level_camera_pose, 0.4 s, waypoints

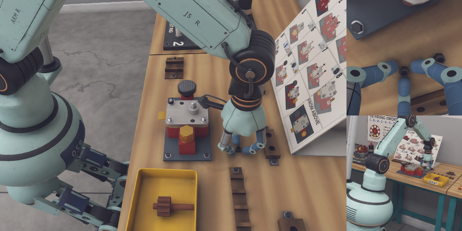R 121 524 391, 1 100 0, 84 -1 55, 21, tips 0 -18 146, 16 9 146, -16 9 146. Base. Camera 1359, -5 72 69, 100 7 0
R530631348501600500584499555021t500500500i500500500m500500500 B500500500

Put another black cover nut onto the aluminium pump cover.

R530632348501600500584499554000t500507500i493496500m507496500
